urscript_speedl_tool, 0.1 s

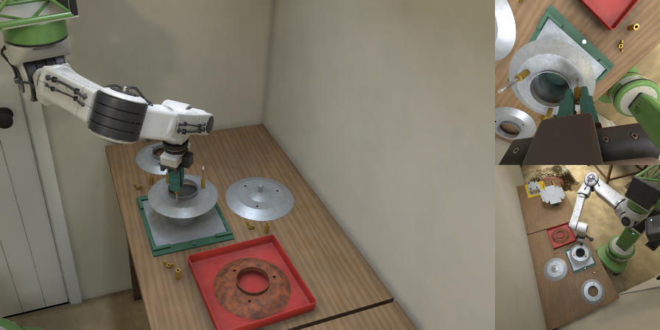R -148 865 1098, 0 100 0, -33 0 -95, 13. Base. Camera 1044, 4 58 81, 100 -6 0

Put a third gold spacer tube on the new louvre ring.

speedl(in_tool([-0.001, 0.000, 0.098, 0.00, 0.00, 0.00]), a=5)
rq_move(231)
set_base([0.000, 0.000, 0.00])
